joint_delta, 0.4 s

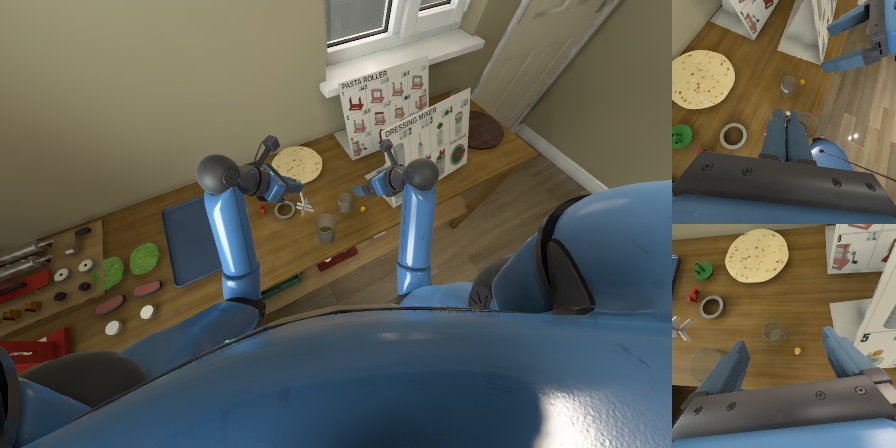R joints 10 3 133 22 -100 155, 509 -210 207, 58 27 -77, 42 -91 0, 94. L joints -13 16 130 32 -111 154, 487 8 277, 33 -59 -74, -87 -49 0, 6. Torso joints 635. Base. Camera 92 -14 782, 45 -10 -89, -22 -98 0

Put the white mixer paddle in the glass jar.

R500500501500500500500 L424475539453510546494 B500500500
